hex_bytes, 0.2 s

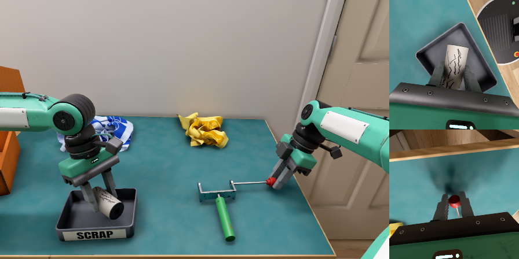R 245 498 580, -35 93 -5, 12 0 -99, 23. L -186 470 460, 22 96 -16, -61 1 -79, 39. Camera 524, 2 51 86, 100 -5 0

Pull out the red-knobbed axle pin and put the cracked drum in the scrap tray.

8037FD803800800800FE27C77FF8D18077FC804BB0
